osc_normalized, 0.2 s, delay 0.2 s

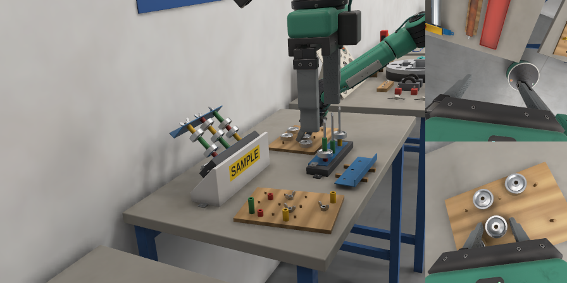R 713 -500 30, 45 -13 -88, -29 -96 0, 61. L 392 579 453, 0 0 -100, 0 -100 0, 110. Base. Camera 264 1134 611, 43 -84 -32, -90 -43 -10

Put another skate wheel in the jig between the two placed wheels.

[0.000, 0.000, 0.000, -0.001, 0.004, 0.000, 0.32, 0.000, 0.000, 0.000, 0.000, 0.000, 0.000, -1.00, 0.000, 0.000, 0.000]
